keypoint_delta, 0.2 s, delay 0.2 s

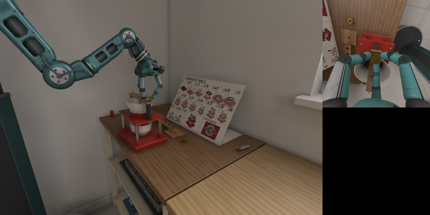R -60 184 693, 0 100 0, -98 0 -21, 24, tips 0 -23 151, 18 10 151, -16 9 151. Base. Camera 420, 0 32 95, 100 1 0

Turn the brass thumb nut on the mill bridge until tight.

R501501500495500486502500513t500532480i460477465m539477465 B500500500
